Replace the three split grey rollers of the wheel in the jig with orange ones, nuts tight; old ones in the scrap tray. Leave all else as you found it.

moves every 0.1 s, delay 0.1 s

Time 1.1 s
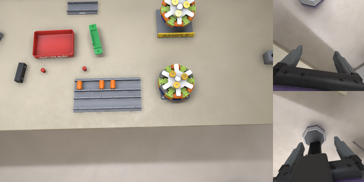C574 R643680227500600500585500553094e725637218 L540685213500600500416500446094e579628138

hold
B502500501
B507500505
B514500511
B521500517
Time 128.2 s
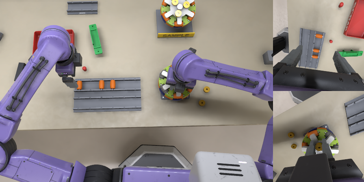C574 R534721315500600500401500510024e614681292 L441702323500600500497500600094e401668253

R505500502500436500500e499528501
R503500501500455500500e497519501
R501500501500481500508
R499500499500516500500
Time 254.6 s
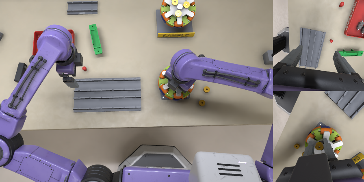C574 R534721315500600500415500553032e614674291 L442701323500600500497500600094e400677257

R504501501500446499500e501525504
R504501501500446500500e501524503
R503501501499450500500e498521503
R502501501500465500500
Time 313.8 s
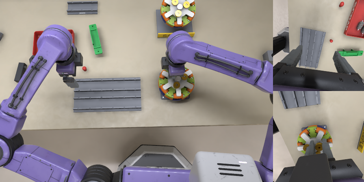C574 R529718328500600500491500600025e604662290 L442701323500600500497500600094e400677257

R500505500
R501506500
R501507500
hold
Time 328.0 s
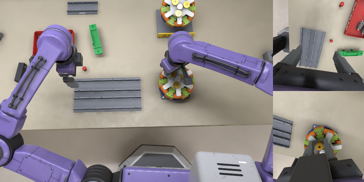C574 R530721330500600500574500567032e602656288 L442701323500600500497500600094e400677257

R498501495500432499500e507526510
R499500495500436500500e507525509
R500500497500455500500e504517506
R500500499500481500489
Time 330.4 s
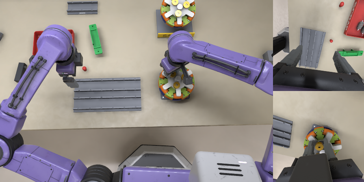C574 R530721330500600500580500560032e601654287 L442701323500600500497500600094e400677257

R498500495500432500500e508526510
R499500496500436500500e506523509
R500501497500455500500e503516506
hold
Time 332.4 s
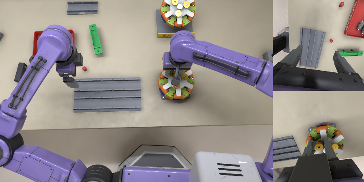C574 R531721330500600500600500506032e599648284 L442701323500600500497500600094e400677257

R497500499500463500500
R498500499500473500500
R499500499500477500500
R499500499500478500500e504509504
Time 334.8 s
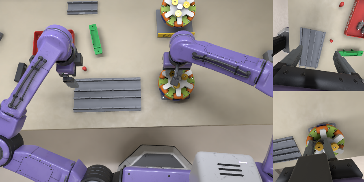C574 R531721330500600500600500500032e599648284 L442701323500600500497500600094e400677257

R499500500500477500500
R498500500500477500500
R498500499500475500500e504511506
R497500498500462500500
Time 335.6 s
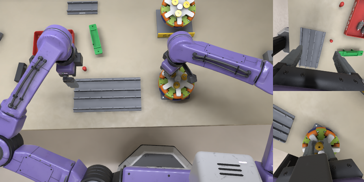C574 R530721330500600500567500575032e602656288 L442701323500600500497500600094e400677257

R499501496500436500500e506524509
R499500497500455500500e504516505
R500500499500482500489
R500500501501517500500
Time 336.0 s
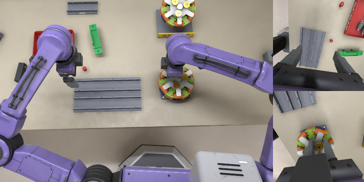C574 R529721328500600500494500600032e604665291 L442701323500600500497500600094e400677257

R501500503500545500500e496484495
R501500504500562500500
R502500504500567500500e493477491
R503500504500568500500e492476490
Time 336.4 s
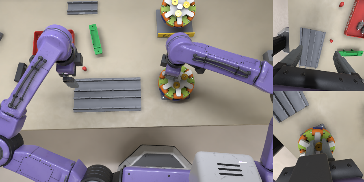C574 R529721329500600500534500594024e603660290 L442701323500600500497500600094e400677257

R504500503500568500500e492477489
R505500502500568500500e491476488
R505500501500564500500e491477487
R504500500500545500500e494484491
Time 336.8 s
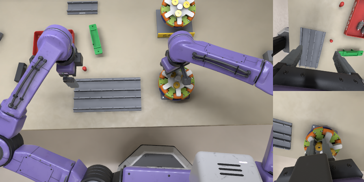C574 R530721330500600500593500537024e600652286 L442701323500600500497500600094e400677257

R502500500500522500508
R500500500500499500500
R499500500500486500500
R499499500500479500500
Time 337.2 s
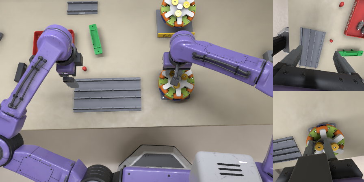C574 R531721330500600500600500500032e599648284 L442701323500600500497500600094e400677257

R499499500500477500500
R498500499500477500500e504510505
R498500499500475500500
R497500498500462500500
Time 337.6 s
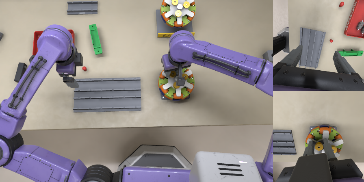C574 R531721330500600500595500530032e600651286 L442701323500600500497500600094e400677257

R497500498500447499500e507519509
R497500496500436499500
R497500496500433500500e508526511
R498500495500432500500e508525510
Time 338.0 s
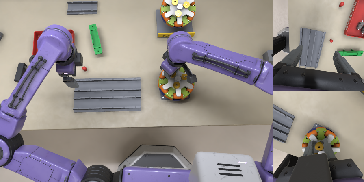C574 R530721330500600500567500575032e602656288 L442701323500600500497500600094e400677257

R499500495500436500500e507525509
R500500497500455500500
hold
hold
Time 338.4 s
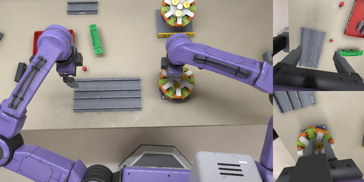C574 R529721328500600500494500600032e605665291 L442701323500600500497500600094e400677257

hold
hold
R500500501500523500489
R500500503500546500500e495483495
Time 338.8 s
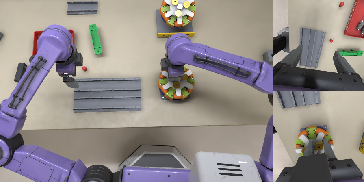C574 R529721328500600500492500600032e605665291 L442701323500600500497500600094e400677257

R501500505500564500500
R502500505500568500500e493477491
R503500505501568500500e493477490
R504499504501568500500e493477489
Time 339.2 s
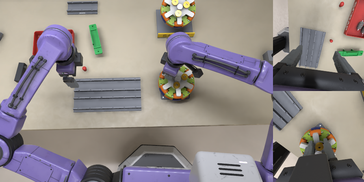C574 R529721330500600500562500578025e602656288 L442701323500600500497500600094e400677257

R505499502500568500500e492476488
R505499501500564500500e492477487
R504499500500545500500
R502499500500519500514
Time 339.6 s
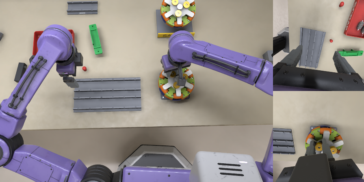C574 R531721331500600500600500509024e599648284 L442701323500600500497500600094e400677257

R499499499500483500508
R497499499500458500500e506515508
R497500499500454500500
R498500500500463500500
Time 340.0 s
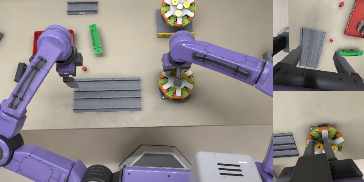C574 R531721330500600500598500521032e600650285 L442701323500600500497500600094e400677257

R498500499500473500500
R498500498500476500500e503509505
R498500498500477500500
R499500499500475500500
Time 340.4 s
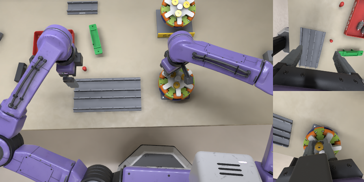C574 R530721330500600500582500558032e601654287 L442701323500600500497500600094e400677257

R499500498500462500500e505514506
R498500496501448500500
R498500495501437500500e507525510
R499500496500437500500e506524509
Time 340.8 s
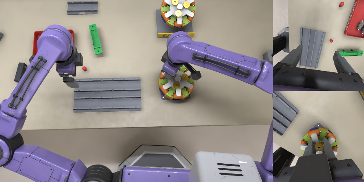C574 R529721329500600500540500592032e604660290 L442701323500600500497500600094e400677257

R500501497500455499500e504518506
R500501499500481499489
R500500501500517500500
R500500503500545500500e496485495
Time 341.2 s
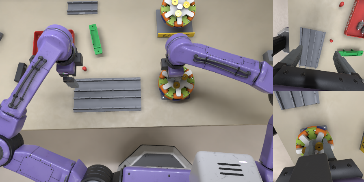C574 R529721328500600500493500600024e604665291 L442701323500600500497500600094e400677257

R502500504500562500500
R502500504500567500500e493477491
R504500504500568500500e493476490
R504500503500568500500e492476489
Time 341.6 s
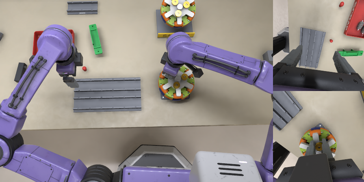C574 R529721329500600500553500585024e603658289 L442701323500600500497500600094e400677257

R505500502500568500500e491475488
R505500501500564500500e491477487
R504500500500545500500e494484491
R502500500500522500515
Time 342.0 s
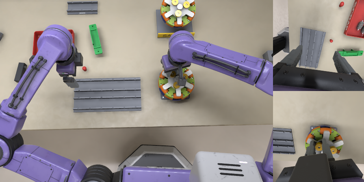C574 R531721330500600500598500518024e600650285 L442701323500600500497500600094e400677257

R500500500500499500508
R499499500500486500500
R499499500500479500500
R498500500500477500500
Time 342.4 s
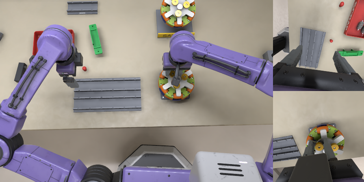C574 R531721330500600500600500506032e599648284 L442701323500600500497500600094e400677257

R498500499500477499500e503510505
R498500499500475499500
R497500498500462500500
R497500498500447500500e508519509
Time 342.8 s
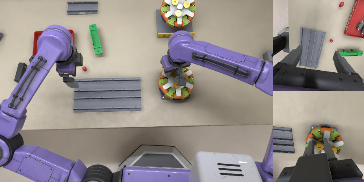C574 R530721330500600500594500534032e600651286 L442701323500600500497500600094e400677257

R497500496500436500500
R498500496500433500500e509526511
R498500495500432500500e509525509
R499500496500436500500e507524508
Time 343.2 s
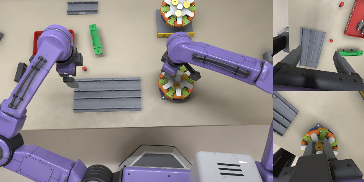C574 R529721329500600500550500587032e603658289 L442701323500600500497500600094e400677257

R499500497500455500500e504516505
R500500498500481500489
R500500501500517500500
R501500503500545500500e496484495
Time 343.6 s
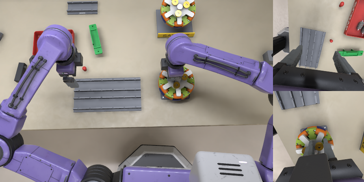C574 R529721328500600500493500600024e605665291 L442701323500600500497500600094e400677257

R502500504500562500500
R502500504500567500500e493477491
R503500504500569500500e492476490
R504500503500569500500e491477489
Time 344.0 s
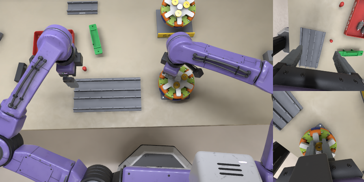C574 R529721329500600500553500585024e603658289 L442701323500600500497500600094e400677257

R505500502500569500500e491476488
R505500501500564500500e491477488
R504500500500545500500e493484491
R502500500500521500514
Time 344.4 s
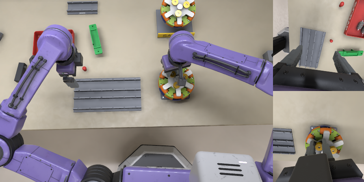C574 R531721331500600500600500509024e599648284 L442701323500600500497500600094e400677257

R500500500500499499508
R499500500500486499500
R499500500500479500500
R498500499500477500500
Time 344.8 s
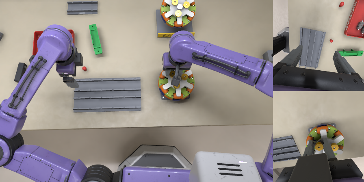C574 R531721330500600500600500505032e599648284 L442701323500600500497500600094e400677257

R499500499500477500500e505509506
R498500499500475500500
R497500499500462500500
R497500498500447500500e507520509
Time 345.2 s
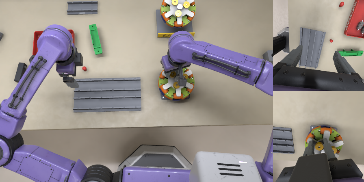C574 R530721330500600500594500534032e600651286 L442701323500600500497500600094e400677257

R497500497500436500500
R497500496500433500500e508526511
R498500495500432500500e507525510
R499500495500436499500e507523508
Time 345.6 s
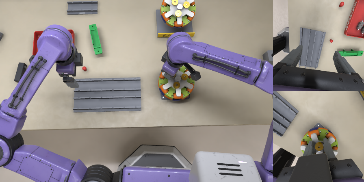C574 R529721329500600500540500592032e604661290 L442701323500600500497500600094e400677257

R500500496500455500500e505516505
R500500498e502509503
hold
hold
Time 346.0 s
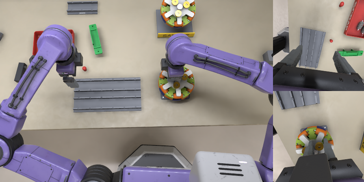C574 R529721328500600500492500600032e605665291 L442701323500600500497500600094e400677257

hold
R500500502500523500489
R500500503500547500500e495482494
R501500504500564500500
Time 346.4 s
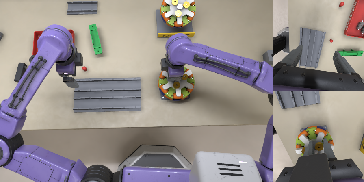C574 R529721328500600500497500600024e605665291 L442701323500600500497500600094e400677257

R502500504500567500500e493477491
R503500504500568500500e492476490
R504500503500568500500e492477490
R505500502500568500500e491476488
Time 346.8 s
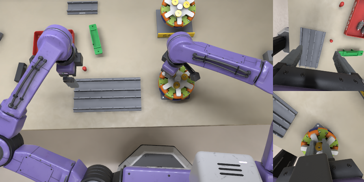C574 R530721330500600500570500572024e602656288 L442701323500600500497500600094e400677257

R505500502500564500500e491478488
R504499501500545500500e493484491
R502499500500522499514e496493496
R500499500500499499508
